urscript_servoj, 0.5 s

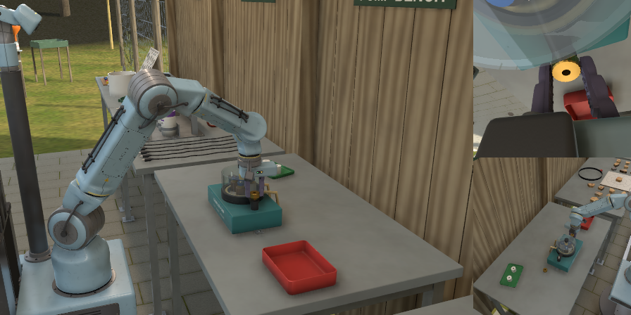R joints 30 30 44 101 -43 69 -78, 546 9 114, 0 0 -100, 99 -14 0, 28. Torso joints 394. Base. Camera 91 -1230 671, 30 90 -32, 95 -32 -1
servoj([0.5209, 0.5159, 0.7603, 1.7677, -0.7446, 1.2041, -1.3624])
rq_move(155)
set_torso([0.394])
set_base([0.000, 0.000, 0.0000])

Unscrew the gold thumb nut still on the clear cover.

servoj([0.6497, 0.5936, 0.9458, 1.7506, -0.9040, 1.2835, -2.2691])
rq_move(183)
